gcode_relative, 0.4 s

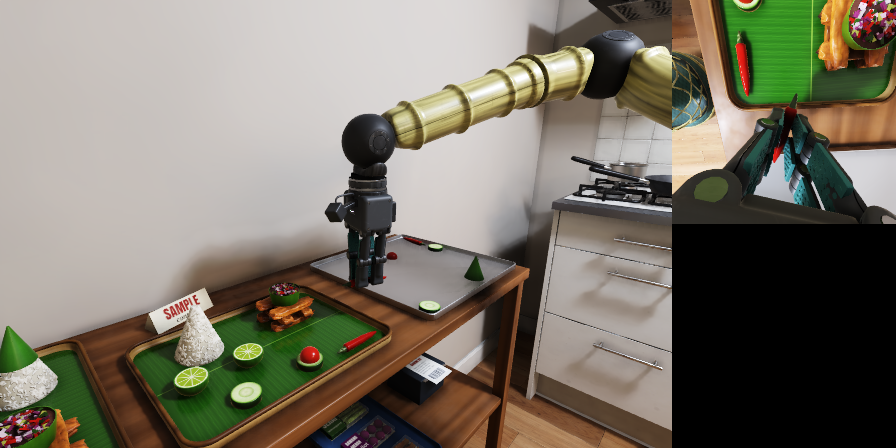R 755 -190 938, 0 -1 -100, 81 -59 1, 13. Camera 490 369 1195, 49 -83 -26, -86 -50 0

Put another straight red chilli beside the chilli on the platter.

G91 G1 X0.3 Y62.3 Z-26.7 A0.3 B0.1 C16.2 S10.3
